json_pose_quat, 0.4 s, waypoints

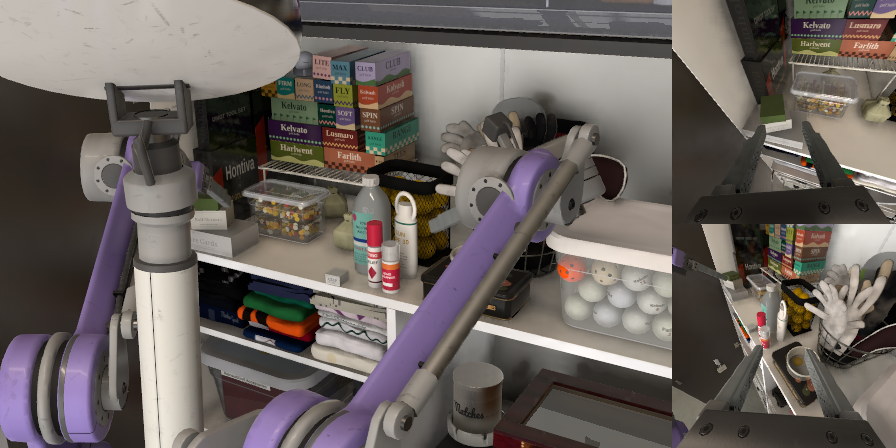R 428 -33 1383, 48 72 -50, 83 -56 0, 61. L 412 403 1344, 76 30 -57, 37 -93 0, 52. Camera -497 -502 1779, 76 55 -36, 57 -82 -4
{"right": {"position": [0.428, -0.033, 1.383], "rotation": [0.234, -0.765, -0.406, -0.441], "gripper": 0.061}, "left": {"position": [0.412, 0.403, 1.344], "rotation": [0.086, -0.871, -0.168, -0.453], "gripper": 0.052}}

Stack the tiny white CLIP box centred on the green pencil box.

{"right": {"position": [0.429, -0.032, 1.383], "rotation": [0.234, -0.766, -0.406, -0.440]}, "left": {"position": [0.398, 0.288, 1.318], "rotation": [0.027, -0.887, -0.053, -0.458], "gripper": 0.046}}
